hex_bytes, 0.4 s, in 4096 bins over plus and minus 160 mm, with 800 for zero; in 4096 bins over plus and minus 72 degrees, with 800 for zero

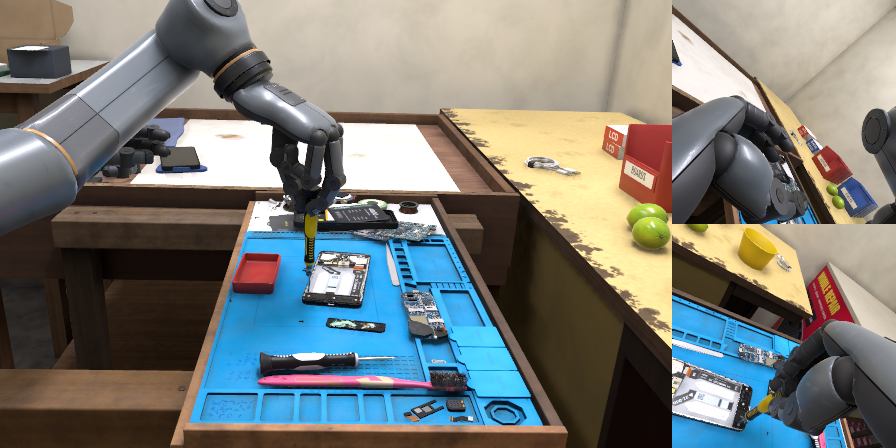R -22 225 663, 7 100 -2, 93 -7 -36, 4, tips 16 35 123, 24 57 125, 6 54 124, -14 43 56. L -221 193 743, 100 2 -5, -6 4 -100, 43, tips 17 -17 124, 26 -76 125, 6 -76 125, -13 -40 67. Camera 353, 1 36 93, 100 -3 0

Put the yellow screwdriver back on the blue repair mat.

7EA877808802852304FFF8008008008008008008008008008008008008008018008008008008D8800800800800800800800800800800800800
